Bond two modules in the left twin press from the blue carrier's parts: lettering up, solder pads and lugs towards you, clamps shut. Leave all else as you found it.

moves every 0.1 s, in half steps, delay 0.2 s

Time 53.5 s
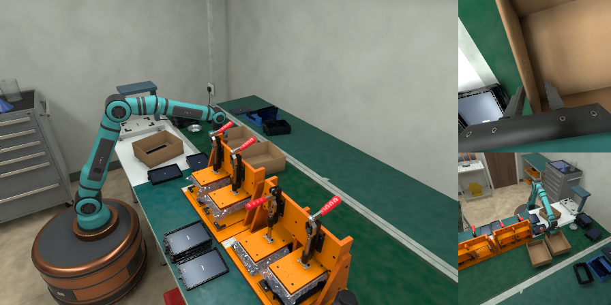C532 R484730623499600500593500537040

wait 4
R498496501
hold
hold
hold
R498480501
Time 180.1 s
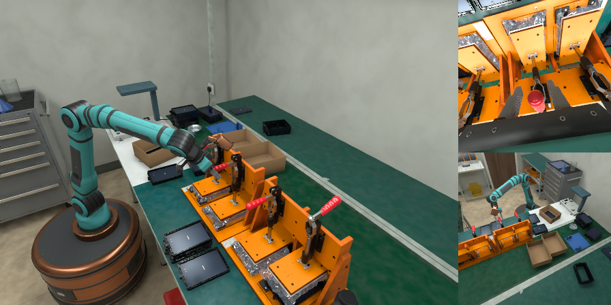C532 R486672481549582529449500586050

R446378518498500492500
R452380553496500489500
R460388579495498487500
R464396597493498488500
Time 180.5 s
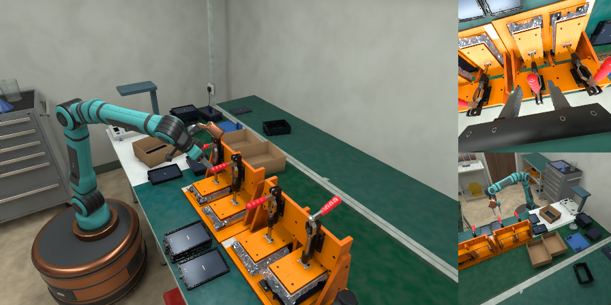C532 R478655479551582528449502586050

R467404605493498488500
R469410613496498489500
R470418619497500488500
R474428626497500488500
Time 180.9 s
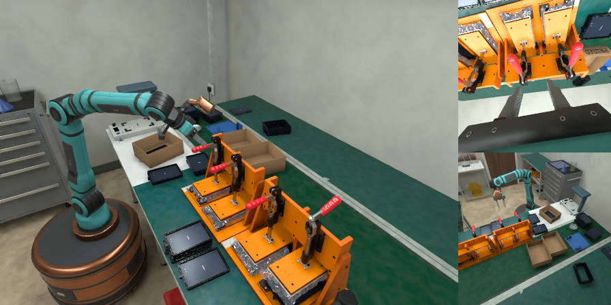C532 R472638494556579526449508585050

R477436631498500489500
R483448637499500491500
R490460641502500492500
R496476644503500494500
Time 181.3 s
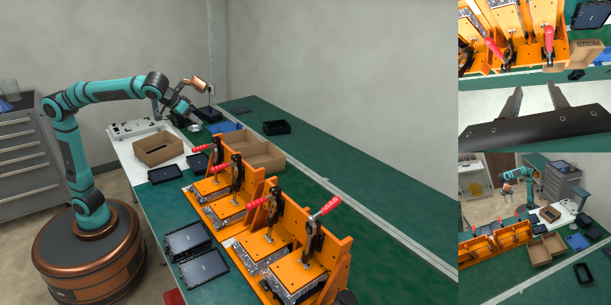C532 R468626514561576524449514585050

R504488646504500495500
R511504645505502497500
R518516645506502499500
R523526642505502501500
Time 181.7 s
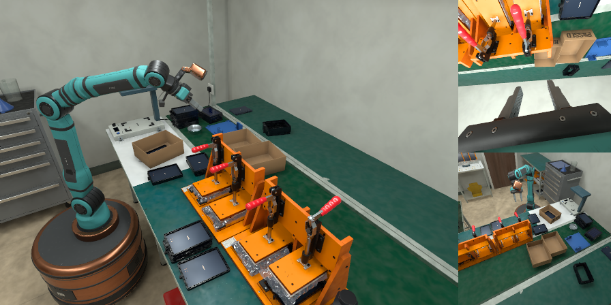C532 R468621537563573524450515586050

R526534640505500501500
R529544636506500503500
R528550634506502503515
R529554632
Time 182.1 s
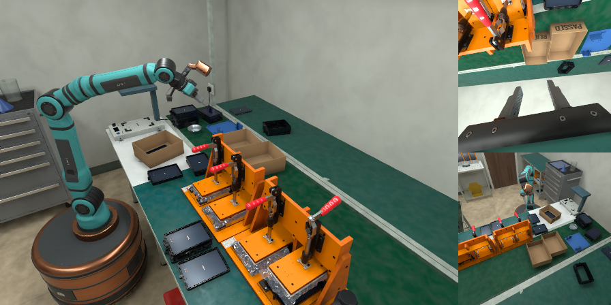C532 R472625561564573525451512587050

R530556631505502504521
R529560629
R531564628505500504500
R527566625
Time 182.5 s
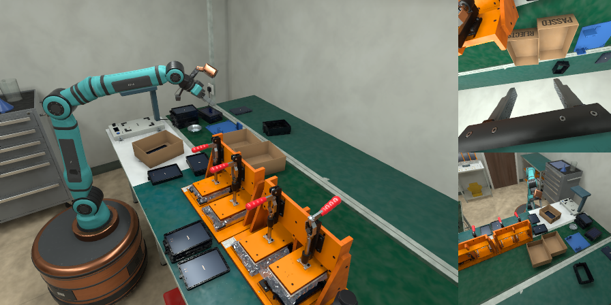C532 R478634583563573526452509587085

R528570623504500502500
R526572624502500503500
R525574622503500505500
R525574622
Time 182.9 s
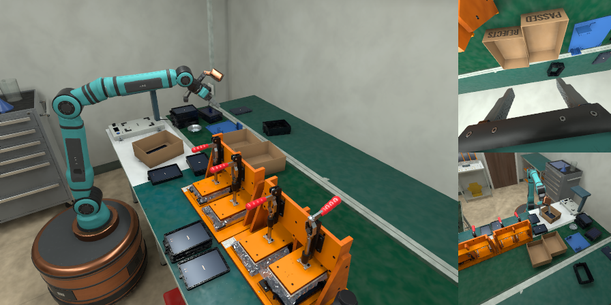C532 R483645604561574528453506588085

R524576620502500503500
R521576620
R521580620502500503500
R520580618
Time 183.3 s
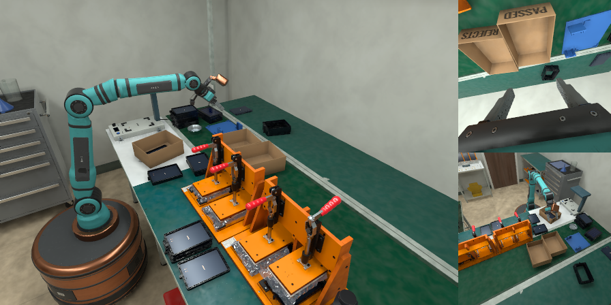C532 R488658624559576528453504588085

R522582617
R521584615503498501500
R521584615
R520586613503498501500
